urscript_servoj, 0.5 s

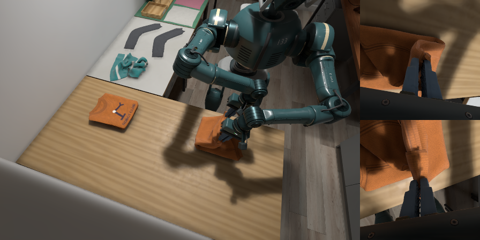R joints 103 14 -108 116 -86 91 -75, 335 -69 932, 6 -32 -94, -10 -94 32, 4. L joints 82 11 -86 86 -95 73 69, 467 -83 931, 5 -33 -94, -9 -94 32, 7. Torso joints 386. Base. Camera 836 -205 1673, -49 -10 -87, -22 97 1
servoj([1.7933, 0.2471, -1.8858, 2.0308, -1.4951, 1.5811, -1.3150]) # right
rq_move(246) # right
servoj([1.4367, 0.1896, -1.5053, 1.4931, -1.6657, 1.2665, 1.2098]) # left
rq_move(240) # left
set_torso([0.386])
set_base([0.000, 0.000, 0.0000])

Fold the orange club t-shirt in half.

servoj([1.7134, 0.0395, -1.9285, 1.8152, -1.4717, 1.6316, -1.3161]) # right
servoj([1.3342, 0.3453, -1.4868, 1.5608, -1.6468, 1.1651, 1.0884]) # left
rq_move(241) # left
set_base([0.000, 0.000, 0.0004])
